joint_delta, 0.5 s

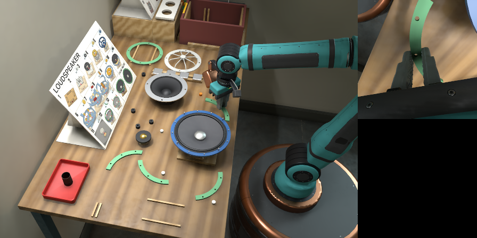R joints 3 -21 125 0 75 42, 438 -18 893, 0 0 -100, 71 70 0, 15. Base. Camera 448 965 1848, 11 -67 -73, -98 -18 3

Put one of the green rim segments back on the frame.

R365492434501576635485 B500500500
